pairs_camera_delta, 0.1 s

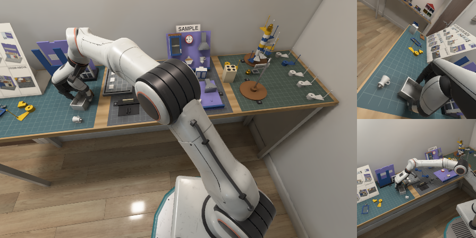R -446 -95 727, 0 57 82, -100 -7 5, 29, tips 22 31 176, 21 102 177, 9 62 97, -14 57 87, -30 57 78. Base. Camera 581, 0 -56 -83

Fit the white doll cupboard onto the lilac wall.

position x=+0 y=+0 z=+0 grip=-15 thumb thumb_x=+3 thumb_y=+30 thumb_z=-8 index index_x=+4 index_y=-30 index_z=-8 middle middle_x=+0 middle_y=+0 middle_z=-4 ring ring_x=+0 ring_y=+1 ring_z=-4 little little_x=+0 little_y=+1 little_z=-3 | base forward=+0 left=+0 turn_left=+0.0
